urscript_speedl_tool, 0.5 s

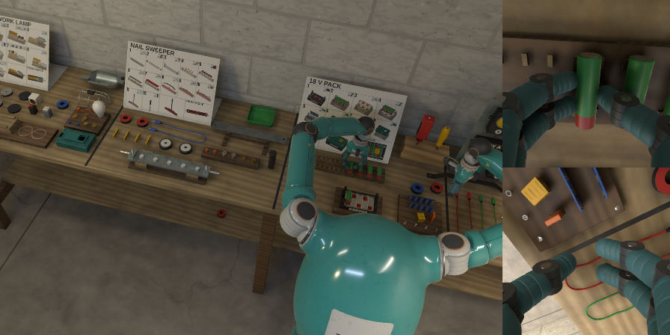R 828 1319 1045, 0 100 0, 61 0 79, 15, tips 0 -17 145, 12 16 147, -12 16 147. L 514 1459 1273, 0 100 -1, 97 0 -23, 14, tips 0 16 145, 12 -14 147, -12 -14 146. Base. Camera 1485, 5 76 65, 100 -6 0

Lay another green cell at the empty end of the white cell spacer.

speedl(in_tool([0.000, 0.000, 0.000, 0.00, 0.00, 0.00]), a=5) # right
rq_move(224) # right
set_thumb([0.000, 0.000, 0.000]) # right
set_index([0.000, 0.000, 0.000]) # right
set_middle([0.000, 0.000, 0.000]) # right
speedl(in_tool([-0.075, 0.035, -0.061, 0.00, 0.00, 0.00]), a=5) # left
rq_move(255) # left
set_thumb([0.000, 0.000, 0.000]) # left
set_index([0.000, 0.000, 0.000]) # left
set_middle([0.000, 0.000, 0.000]) # left
set_base([0.000, 0.000, 0.000])
